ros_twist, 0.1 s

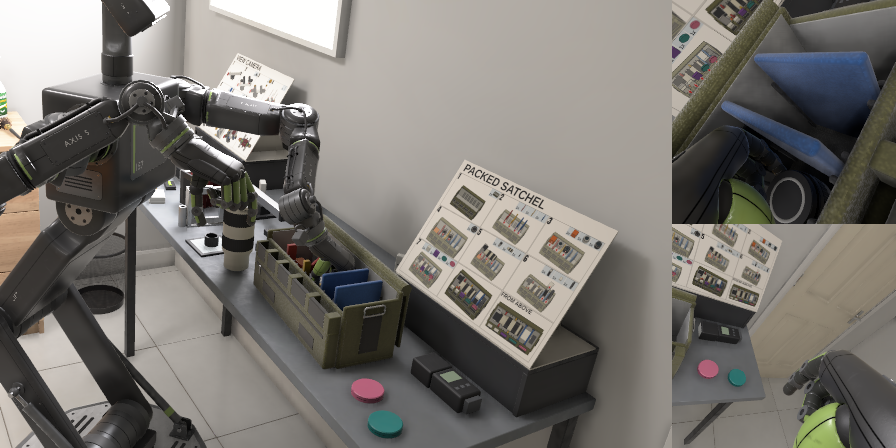R 419 -352 368, 17 3 -98, 97 17 17, 45, tips 15 6 124, 15 87 125, 6 44 74, -10 40 66, -21 39 60. L 539 17 71, -3 0 -100, -98 -21 3, 32, tips 14 -14 124, 15 -78 125, 6 -44 64, -10 -41 57, -21 -41 52. Base. Camera 803 -1346 814, -18 91 -38, 96 25 12

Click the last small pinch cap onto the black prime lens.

right_twist: {linear: {x: 0.000, y: 0.000, z: 0.000}, angular: {x: 0.00, y: 0.00, z: 0.00}}
right_gripper: {position: 0.045}
right_thumb: {thumb_x: 0.000, thumb_y: 0.000, thumb_z: 0.000}
right_index: {index_x: 0.000, index_y: 0.000, index_z: 0.000}
right_middle: {middle_x: 0.000, middle_y: 0.000, middle_z: 0.000}
right_ring: {ring_x: 0.000, ring_y: 0.000, ring_z: 0.000}
right_little: {little_x: 0.000, little_y: 0.000, little_z: 0.000}
left_twist: {linear: {x: 0.002, y: 0.000, z: -0.017}, angular: {x: 0.03, y: -0.03, z: 0.00}}
left_gripper: {position: 0.017}
left_thumb: {thumb_x: 0.000, thumb_y: 0.000, thumb_z: 0.000}
left_index: {index_x: 0.000, index_y: 0.000, index_z: 0.000}
left_middle: {middle_x: 0.000, middle_y: -0.009, middle_z: -0.008}
left_ring: {ring_x: 0.000, ring_y: 0.000, ring_z: 0.000}
left_little: {little_x: -0.004, little_y: -0.010, little_z: -0.010}
cmd_vel: {linear: {x: 0.000, y: 0.000}, angular: {z: 0.00}}
